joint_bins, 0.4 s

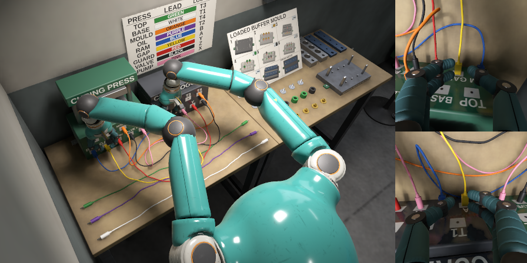R joints 126 34 -78 54 100 -90 -44, 641 -15 93, 2 9 -100, -5 100 9, 20, tips 0 -19 145, 12 18 147, -12 19 147. L joints 145 2 123 73 74 84 52, 636 255 94, 6 -7 -100, -4 100 -7, 20, tips 0 19 146, 12 -18 146, -12 -18 146. Torso joints 343. Base. Camera -78 385 1025, 50 -38 -78, -56 -83 5

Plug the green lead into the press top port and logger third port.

138 174 119 190 143 126 202 40 128 128 128 128 128 128 128 128 128 140 125 120 156 120 131 164 40 128 128 128 128 128 128 128 128 128 127 128 128 128
